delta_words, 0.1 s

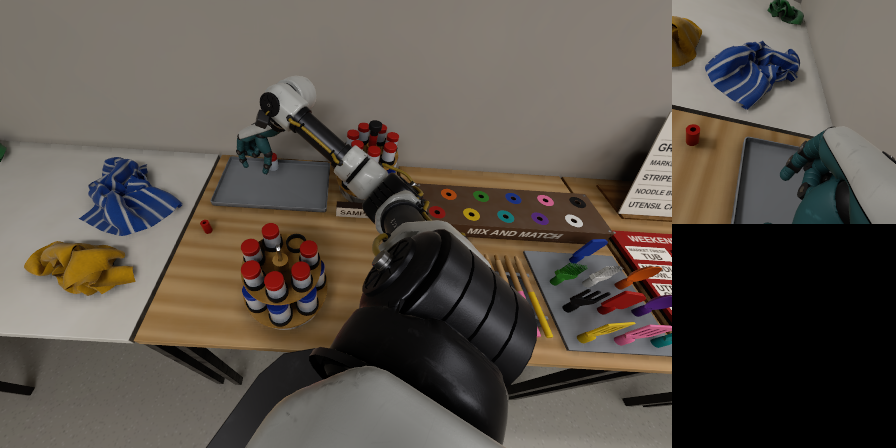R -190 484 567, -8 98 -20, -92 0 38, 28, tips 15 17 124, 15 77 126, 6 43 74, -10 40 66, -21 39 59. Base. Head -58 50. Camera 629, 4 79 62, 100 -5 0

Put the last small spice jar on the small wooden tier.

R left 1 down 18 away 55 cw 11 open 1t500500500i500500500m500500499r500500500l500500500 B500500500
